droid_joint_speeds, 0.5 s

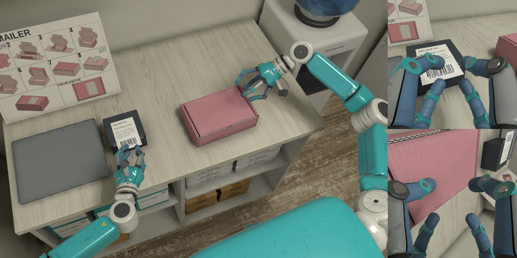R joints 66 57 -41 77 115 -76 -9, 567 -215 1014, 10 73 -67, 75 39 54, 54, tips 0 -34 123, 33 0 123, 0 34 123, -33 0 123. L joints 47 70 -59 135 -10 -51 -137, 508 198 985, 91 -37 -16, -16 -70 70, 29, tips 0 21 123, 21 0 123, 0 -21 123, -21 0 123. Torso joints 393. Base. Camera 1 238 1901, 47 -23 -85, -40 -92 2

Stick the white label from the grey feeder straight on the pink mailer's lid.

[0.00, 0.00, 0.00, 0.00, 0.00, 0.00, 0.00, 0.57, 0.000, 0.000, 0.000, 0.000, 0.000, 0.000, 0.000, 0.000, 0.000, 0.000, 0.000, 0.000, -0.09, -0.07, -0.02, -0.09, -0.18, 0.05, 0.05, 0.77, 0.000, 0.000, 0.000, 0.000, 0.000, 0.000, 0.000, 0.000, 0.000, 0.000, 0.000, 0.000, 0.000, 0.000, 0.000, 0.000]
